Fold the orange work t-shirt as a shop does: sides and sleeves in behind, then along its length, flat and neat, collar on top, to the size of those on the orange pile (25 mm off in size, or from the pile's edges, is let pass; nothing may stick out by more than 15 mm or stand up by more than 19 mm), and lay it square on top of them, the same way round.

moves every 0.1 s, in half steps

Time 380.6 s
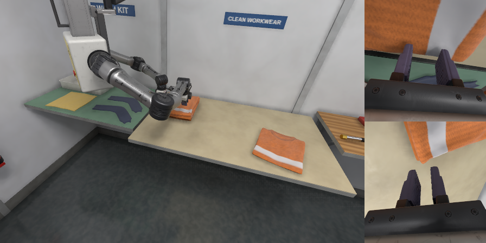C534 R512648523511593536525462589020e482602429 L468669565500600500475500403040e412614623

L514456549
L512464545
L510472535
L505484520
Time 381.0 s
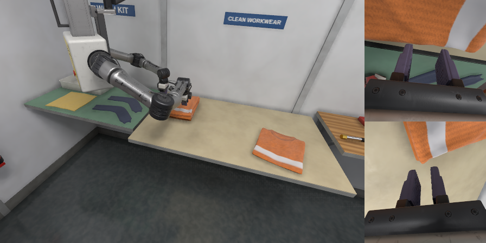C534 R512648523511593536525462589020e482602429 L471660574500600500475500403040e410609629

hold
L500500500
hold
R502502504500500500534 L501500502500500500504
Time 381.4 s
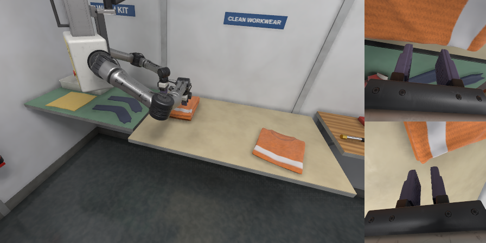C534 R512648523511593536525462589020e482602429 L471660575500600500475500403040e410609630

R507506515496500502500 L502500510
R512510525491500504500 L505502520
R517512536488498503500 L507502530
R519516542486498504500 L509502533
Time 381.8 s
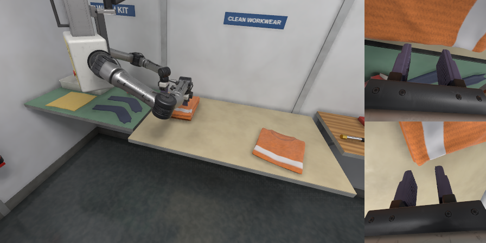C534 R515650528509595531525468591037e485605436 L472660579500600500475500403044e409609631

R522518547483500506500 L509502533
R526520552482500504500 L510502537
R528522556482498504500 L511502543e491490515
R527522558481498507500 L509504544e490490516
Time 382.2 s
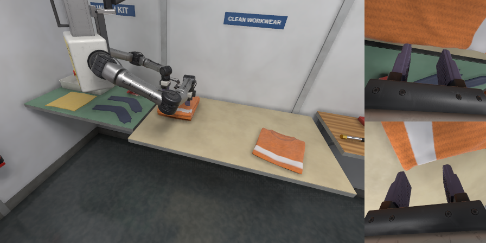C534 R519654537506598520526479594054e491609454 L474661586500600500475500403044e407607634

R528522560478500506500 L509504544e491494513
R529522559478500506500 L510506546e491496513
R528528557482498504500 L510510542
R524536553488498503500 L508520536
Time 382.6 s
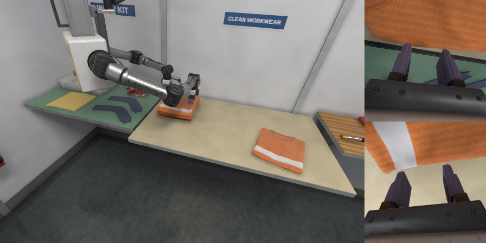C534 R526660552500600503525497597054e493610476 L476662597500600500475500403044e405606636

R519544542494500501500 L506532528
R517550532 L504542522
R511554519 L501548513
R503552507 L500550504
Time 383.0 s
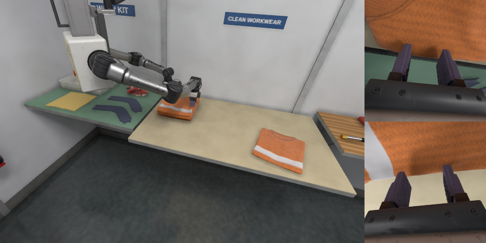C534 R530670560499600500525500597054e491613489 L477670602499600500475500403044e404610636

R500546500 L500546500
R499538498e495510509 L501538497
R500522500 L500522500
hold
